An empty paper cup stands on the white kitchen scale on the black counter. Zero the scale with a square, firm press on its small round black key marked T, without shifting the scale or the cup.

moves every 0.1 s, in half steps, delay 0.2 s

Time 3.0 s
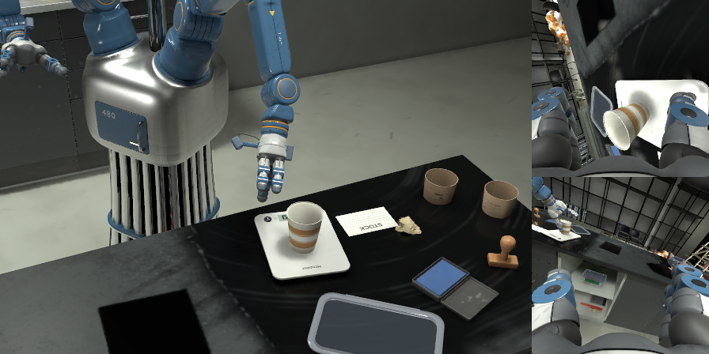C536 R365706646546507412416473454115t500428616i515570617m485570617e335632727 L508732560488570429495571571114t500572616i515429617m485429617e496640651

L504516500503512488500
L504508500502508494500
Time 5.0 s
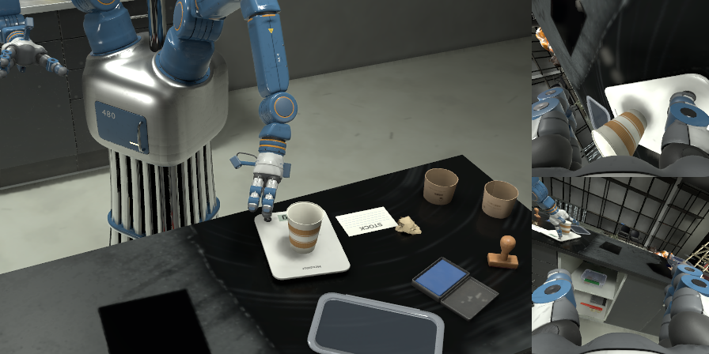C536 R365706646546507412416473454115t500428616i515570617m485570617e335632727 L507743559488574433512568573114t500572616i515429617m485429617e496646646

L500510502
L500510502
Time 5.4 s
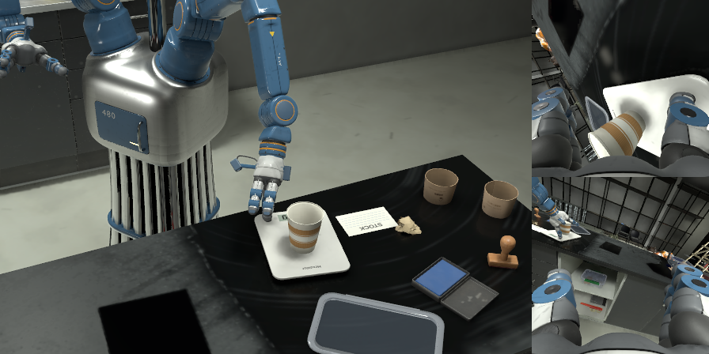C536 R365706646546507412416473454115t500428616i515570617m485570617e335632727 L507744559488574433513568573114t500571616i515429617m485429617e497647645

L502502498500500500500
L500500496
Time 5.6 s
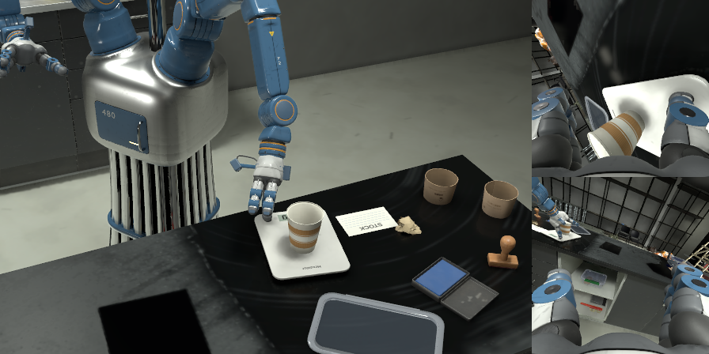C536 R365706646546507412416473454115t500428616i515570617m485570617e335632727 L507744559488574434513567573114t500571616i515429617m485429617e497647645

Lt500504498
hold
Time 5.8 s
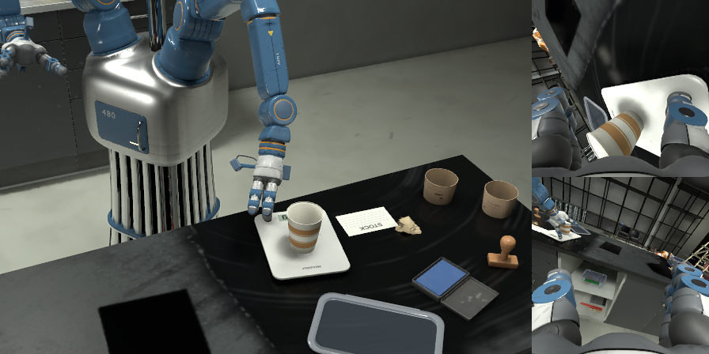C536 R365706646546507412416473454115t500428616i515570617m485570617e335632727 L507744560489575434513567573114t500569617i515429617m485429617e496647645

hold
L502502500
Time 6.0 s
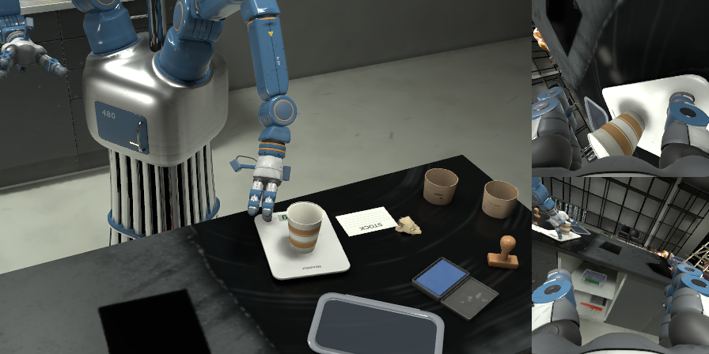C536 R365706646546507412416473454115t500428616i515570617m485570617e335632727 L507744559489574434513567573114t500571616i515429617m485429617e496647645

hold
L500492502
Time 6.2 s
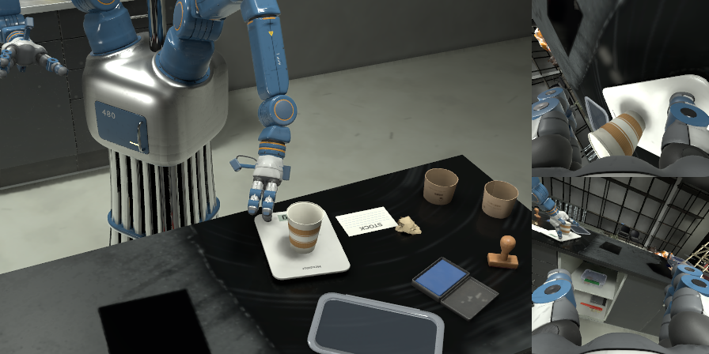C536 R365706646546507412416473454115t500428616i515570617m485570617e335632727 L507744559488574434513567573114t500572616i515429617m485429617e496647645

L500480502498500500500
L502464506496500500500
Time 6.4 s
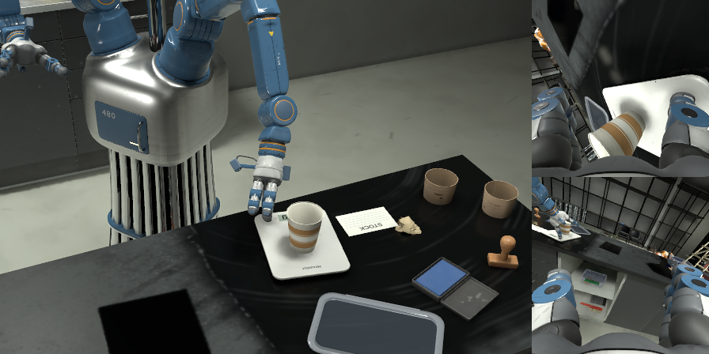C536 R365706646546507412416473454115t500428616i515570617m485570617e335632727 L507744559488574434513567573114t500572616i515429617m485429617e496647645

L503450514496500500500t500499500
L503442526494500502500
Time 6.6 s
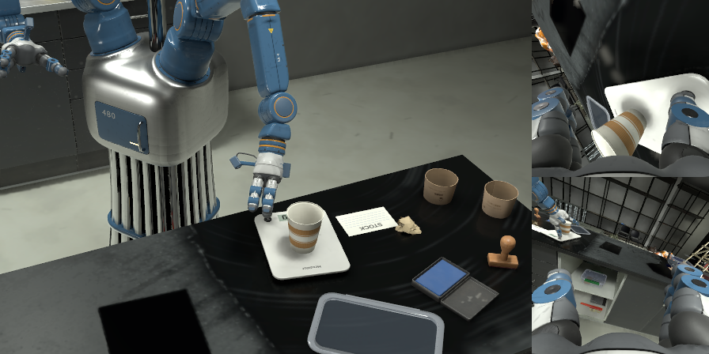C536 R365706646546507412416473454115t500428616i515570617m485570617e335632727 L507741559488574433513568572114t500573615i515429617m485429617e496646646

L506440536490500502500
L508444548486500503500
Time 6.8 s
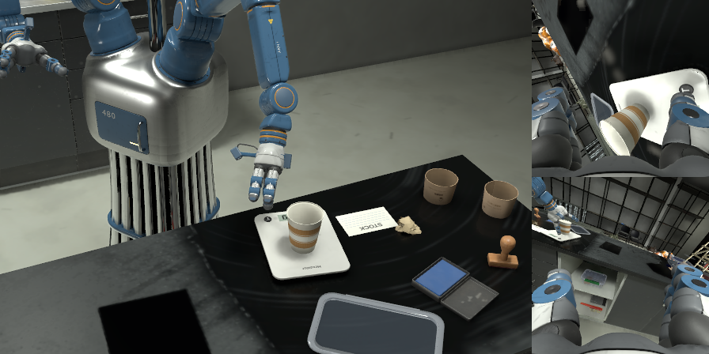C536 R365706646546507412416473454115t500428616i515570617m485570617e335632727 L507736561488572432513569571114t500572615i515429617m485429617e496642649

L511450554484500503500
L509460554484500503500
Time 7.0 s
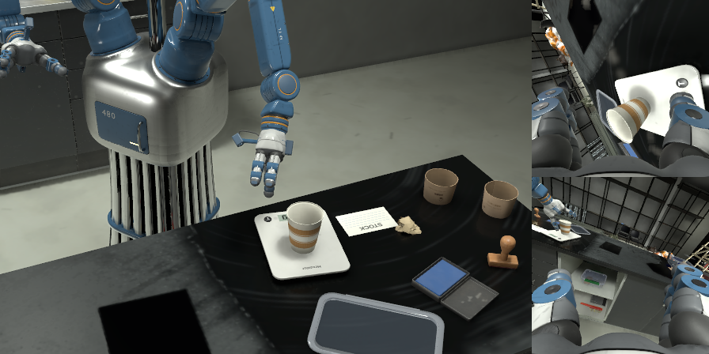C536 R365706646546507412416473454115t500428616i515570617m485570617e335632727 L508729566488569429512572568114t500572615i515429617m485429617e496638654

L508470550486500503500
L506478540488500503500
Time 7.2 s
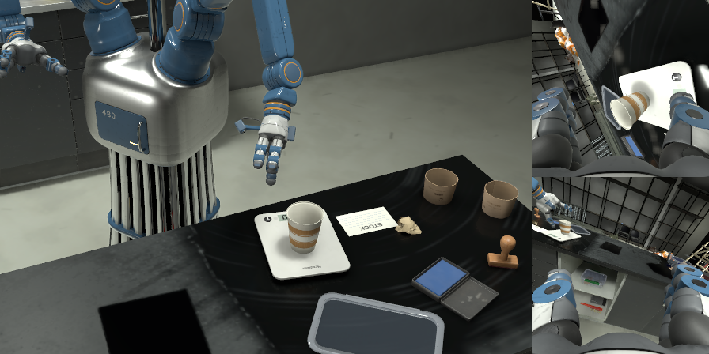C536 R365706646546507412416473454115t500428616i515570617m485570617e335632727 L509724572487564425511576564114t500572615i515429617m485429617e496633660

L505486530492500500500
L503492518496500500500
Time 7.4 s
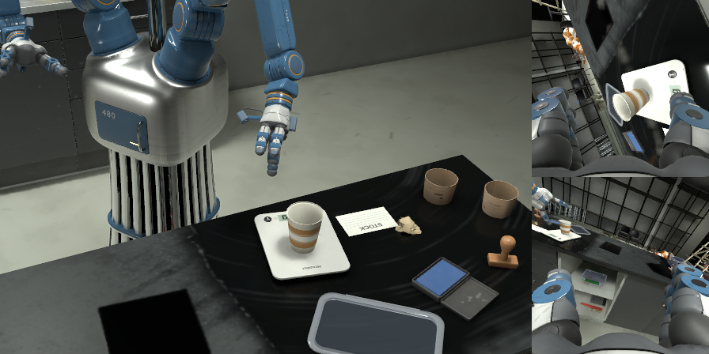C536 R365706646546507412416473454115t500428616i515570617m485570617e335632727 L510721577487560421510580560114t500572615i515429617m485429617e496630665

hold
hold
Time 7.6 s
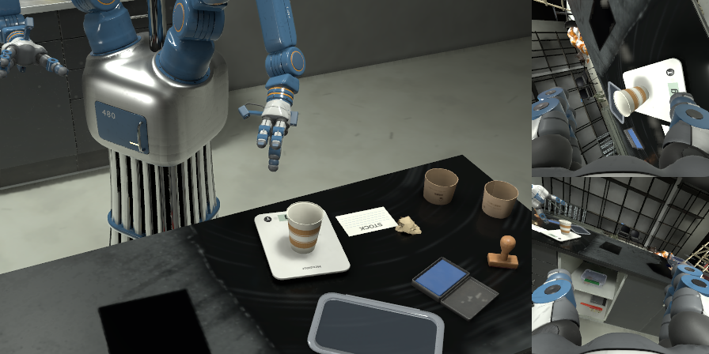C536 R365706646546507412416473454115t500428616i515570617m485570617e335632727 L511720580487558420510581557114t500572615i515429617m485429617e496629667

hold
hold
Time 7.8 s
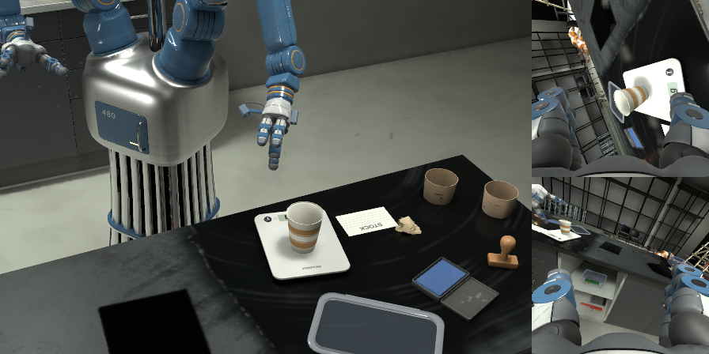C536 R365706646546507412416473454115t500428616i515570617m485570617e335632727 L511719580487558420510581557114t500572615i515429617m485429617e496628668

hold
hold
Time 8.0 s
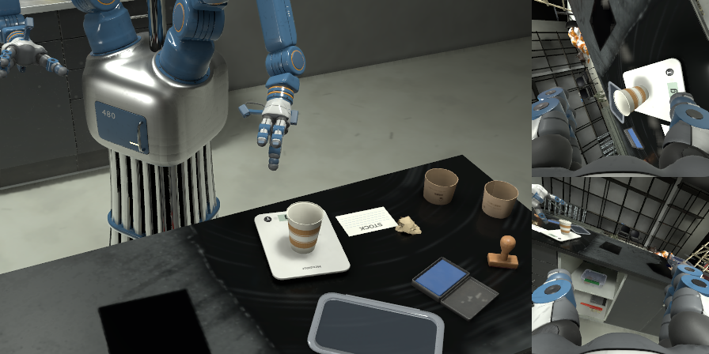C536 R365706646546507412416473454115t500428616i515570617m485570617e335632727 L511720580487558420510581557114t500572615i515429617m485429617e496628668

hold
hold
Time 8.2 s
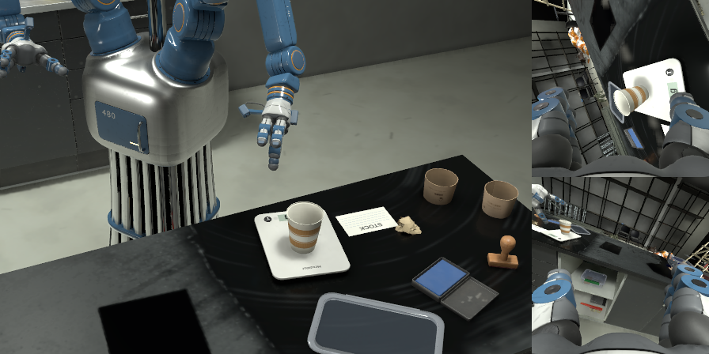C536 R365706646546507412416473454115t500428616i515570617m485570617e335632727 L511720580487558420510581557114t500572615i515429617m485429617e496628668

hold
hold
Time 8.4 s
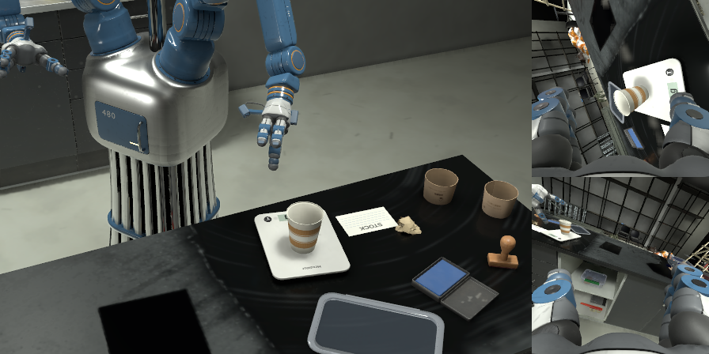C536 R365706646546507412416473454115t500428616i515570617m485570617e335632727 L511720580487558420510581557114t500572615i515429617m485429617e496628668

hold
hold
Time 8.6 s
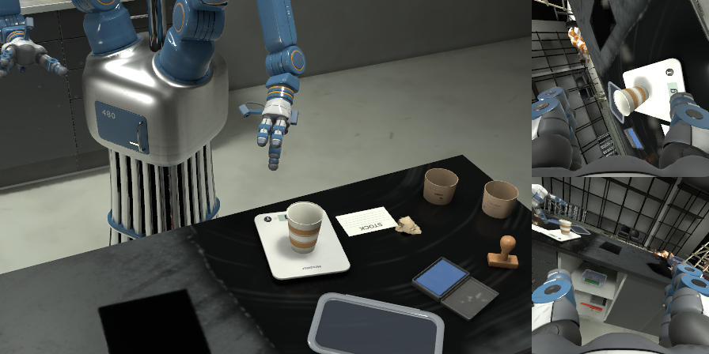C536 R365706646546507412416473454115t500428616i515570617m485570617e335632727 L511720580487558420510581557114t500572615i515429617m485429617e496628668

done
